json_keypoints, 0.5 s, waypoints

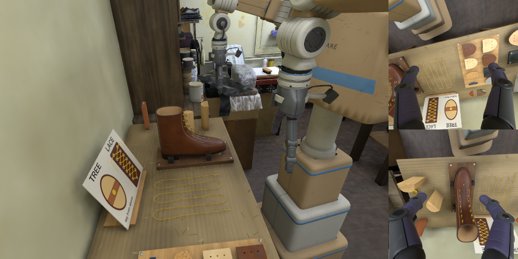R 315 -264 320, 0 0 -100, 25 97 0, 99, tips 0 -58 146, 0 58 146. L 332 209 335, 0 -1 -100, 35 94 -1, 126, tips 0 75 146, 0 -74 147. Base. Camera 619 575 642, -19 -84 -51, -97 25 -5
{"right": {"points": [314.4, -263.9, 440.0, 300.0, -322.3, 320.2, 329.6, -206.6, 319.8], "thumb": [0.0, -58.2, 146.3], "index": [0.0, 57.9, 146.5]}, "left": {"points": [332.3, 210.0, 455.4, 357.7, 277.8, 334.9, 307.0, 140.7, 335.8], "thumb": [0.0, 74.6, 146.0], "index": [0.0, -74.0, 146.6]}, "base": [0.0, 0.0, 0.000]}

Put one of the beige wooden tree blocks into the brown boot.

{"right": {"points": [314.6, -265.5, 439.8, 300.3, -323.9, 319.9, 329.8, -208.0, 319.6], "thumb": [0.0, -58.3, 146.2], "index": [0.0, 57.8, 146.1]}, "left": {"points": [332.5, 208.4, 455.7, 357.9, 276.3, 335.4, 307.2, 139.3, 336.1]}, "base": [-5.6, -128.2, 0.004]}
